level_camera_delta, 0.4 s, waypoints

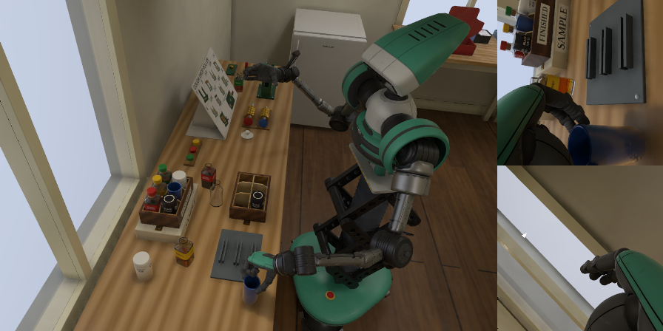R 88 676 1298, -21 -10 -97, -92 -31 23, 96, tips 15 -12 123, 21 106 124, 4 106 125, -13 107 122, -28 104 102. L 62 962 588, -40 88 -25, 54 0 -84, 43, tips 15 -15 125, 24 -73 126, 6 -73 125, -10 -40 61, -21 -40 55. Base. Camera 1061, 3 66 75, 100 -5 0

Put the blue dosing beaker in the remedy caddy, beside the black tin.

R500500500 L504426538500500500485t501485498i499507499m500508498r500500496l500499497
